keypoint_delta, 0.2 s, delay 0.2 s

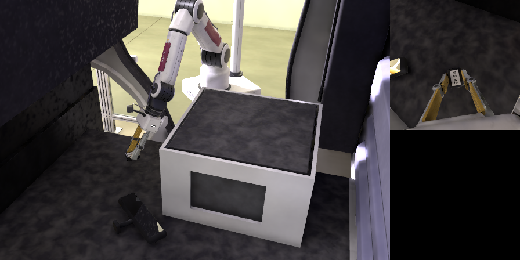R -246 927 1288, -45 86 -22, -44 0 90, 39. Camera 994, 0 54 84, 100 0 0

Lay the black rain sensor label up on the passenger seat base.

R521395504496501524524501454
